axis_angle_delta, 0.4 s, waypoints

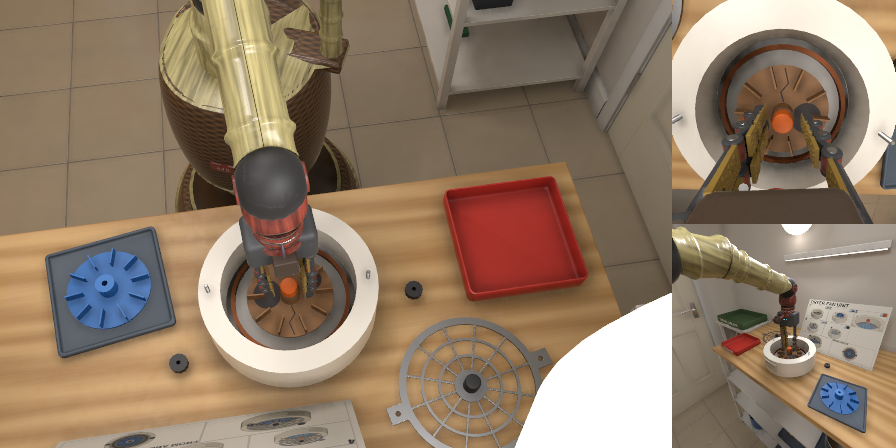R 578 287 95, 0 0 -100, 47 -88 0, 41. Camera 942 459 1025, -45 -12 -88, -25 97 0

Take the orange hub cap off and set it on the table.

position: 0.0 0.0 -0.3; rotation: 0.39 -0.78 -0.48 0.1; gripper: 1.6
